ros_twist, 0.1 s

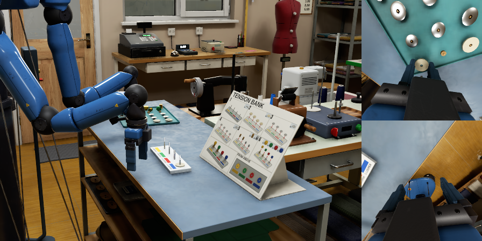R 556 -139 102, 0 0 -100, 0 -100 0, 94. L 264 524 39, 0 1 -100, 100 2 0, 35. Base. Camera 1058 -1392 652, -26 92 -29, 96 27 1

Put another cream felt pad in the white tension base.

right_twist: {linear: {x: 0.000, y: 0.000, z: 0.000}, angular: {x: 0.00, y: 0.00, z: 0.00}}
right_gripper: {position: 0.094}
left_twist: {linear: {x: 0.110, y: -0.126, z: 0.077}, angular: {x: 0.07, y: -0.07, z: -0.05}}
left_gripper: {position: 0.030}
cmd_vel: {linear: {x: 0.000, y: 0.000}, angular: {z: 0.00}}
